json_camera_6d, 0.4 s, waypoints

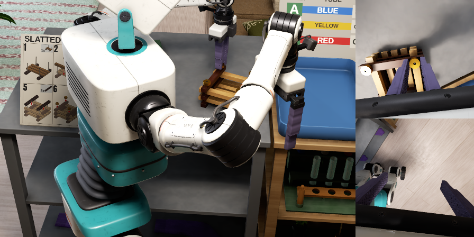R 221 19 1378, 0 80 60, 45 54 -71, 128. L 154 -196 2104, 0 80 60, 47 -53 70, 27. Base. Camera 2033, 0 -80 -60
{"right": {"position": [0.221, 0.019, 1.378], "rotation": [0.895, -0.269, 0.357, 0.447, 0.540, -0.713], "gripper": 0.128}, "left": {"position": [0.154, -0.196, 2.104], "rotation": [-0.882, -0.284, 0.375, 0.470, -0.532, 0.704], "gripper": 0.027}, "base": [0.000, 0.000, 0.000]}

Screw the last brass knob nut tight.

{"right": {"position": [0.221, 0.019, 1.378], "rotation": [0.895, -0.269, 0.357, 0.447, 0.540, -0.713], "gripper": 0.128}, "left": {"position": [0.153, -0.196, 2.104], "rotation": [-0.776, -0.380, 0.503, 0.631, -0.467, 0.620], "gripper": 0.000}, "base": [0.000, 0.000, 0.000]}
